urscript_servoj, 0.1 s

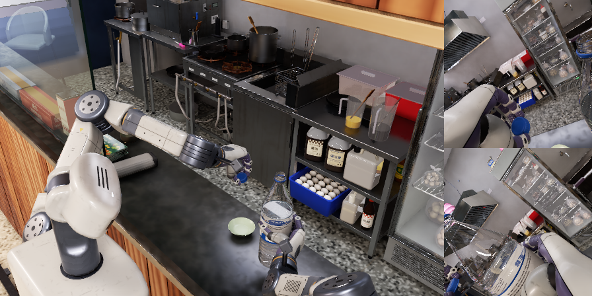R joints -54 141 30 125 139 52 60, 562 -67 146, 29 96 0, 96 -29 0, 76, tips 15 3 124, 21 94 125, 4 94 126, -13 94 122, -28 95 107. L joints 129 29 -104 112 68 -81 96, 564 69 217, 31 -1 -95, -94 -17 -31, 23, tips 15 -28 124, 20 -66 126, 4 -65 125, -12 -59 122, -28 -61 109. Torso joints 853. Base. Camera -165 -625 925, 58 62 -52, 73 -68 0
servoj([-0.9418, 2.4541, 0.5222, 2.1757, 2.4241, 0.9015, 1.0507]) # right
rq_move(54) # right
set_thumb([0.015, 0.003, 0.124]) # right
set_index([0.021, 0.094, 0.125]) # right
set_middle([0.004, 0.094, 0.126]) # right
set_ring([-0.013, 0.094, 0.122]) # right
set_little([-0.028, 0.095, 0.107]) # right
servoj([2.2542, 0.5100, -1.8238, 1.9492, 1.1902, -1.4063, 1.6675]) # left
rq_move(194) # left
set_thumb([0.015, -0.028, 0.124]) # left
set_index([0.020, -0.066, 0.126]) # left
set_middle([0.004, -0.065, 0.125]) # left
set_ring([-0.012, -0.059, 0.122]) # left
set_little([-0.028, -0.061, 0.109]) # left
set_torso([0.853])
set_base([0.000, 0.000, 0.0000])

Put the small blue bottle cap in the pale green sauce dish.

servoj([-0.9415, 2.4531, 0.5242, 2.1772, 2.4263, 0.9017, 1.0539]) # right
rq_move(94) # right
set_thumb([0.016, 0.041, 0.119]) # right
set_index([0.021, 0.074, 0.126]) # right
set_middle([0.004, 0.084, 0.125]) # right
set_ring([-0.013, 0.088, 0.122]) # right
set_little([-0.029, 0.094, 0.107]) # right
servoj([2.1758, 0.6166, -1.8945, 2.1054, 0.9543, -1.2655, 1.6856]) # left
rq_move(234) # left
set_thumb([0.018, -0.059, 0.112]) # left
set_index([0.020, -0.045, 0.119]) # left
set_middle([0.005, -0.055, 0.121]) # left
set_base([0.000, 0.000, 0.0001])
